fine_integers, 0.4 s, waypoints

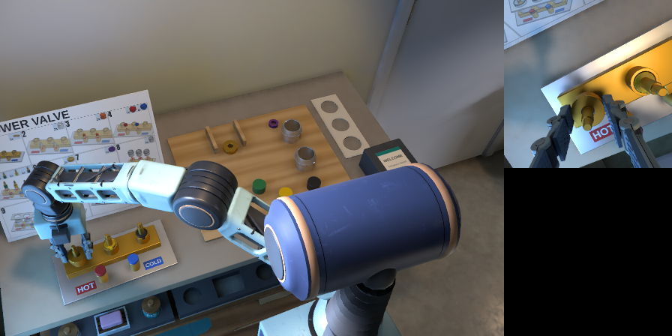R 431 492 69, 1 0 -100, -19 -98 0, 42. Base. Camera -262 390 1193, 55 -27 -79, -39 -92 5
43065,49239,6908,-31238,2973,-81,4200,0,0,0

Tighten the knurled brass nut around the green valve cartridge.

43077,49225,6907,-31202,3289,-79,5521,-10,-12,0
